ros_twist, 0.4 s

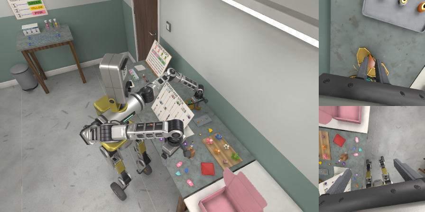R 489 -32 466, 0 0 -100, 0 -100 0, 110. L 197 677 35, 0 -1 -100, -33 -94 1, 19. Base. Camera 751 -415 1296, -46 50 -73, 73 68 0

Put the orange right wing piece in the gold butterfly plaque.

right_twist: {linear: {x: 0.000, y: 0.000, z: 0.000}, angular: {x: 0.00, y: 0.00, z: 0.00}}
right_gripper: {position: 0.110}
left_twist: {linear: {x: -0.002, y: 0.002, z: -0.008}, angular: {x: 0.00, y: 0.00, z: 0.00}}
left_gripper: {position: 0.013}
cmd_vel: {linear: {x: 0.000, y: 0.000}, angular: {z: 0.000}}
